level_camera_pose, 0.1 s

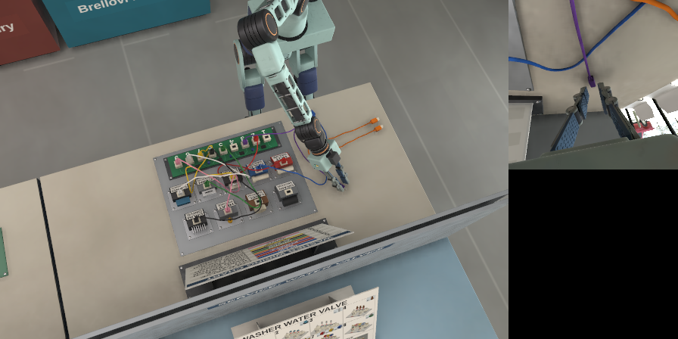R 361 1510 550, 52 77 -37, 58 0 81, 24. Base. Camera 1550, 3 93 37, 100 -3 0
R590877388552577463558500581024 B500500500

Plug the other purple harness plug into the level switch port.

R590879388552577463558500581024
